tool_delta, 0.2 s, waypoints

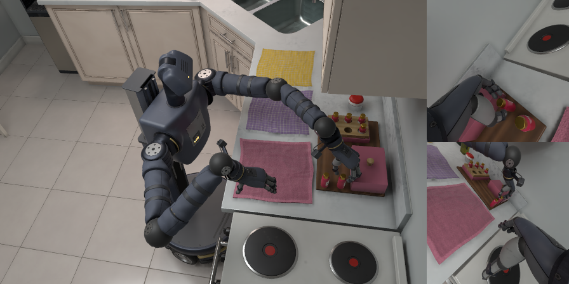R 20 1114 704, 0 100 0, 98 0 17, 96, tips 15 -12 123, 21 106 124, 4 106 125, -13 107 122, -28 104 102. L 352 1200 790, 0 100 0, -82 0 58, 33, tips 15 -23 124, 24 -71 125, 6 -70 125, -10 -40 66, -21 -39 59. Base. Camera 2196, -9 77 64, 99 11 0

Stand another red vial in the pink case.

R500500500 L500500503t500500500i500500500m500501500l500500500
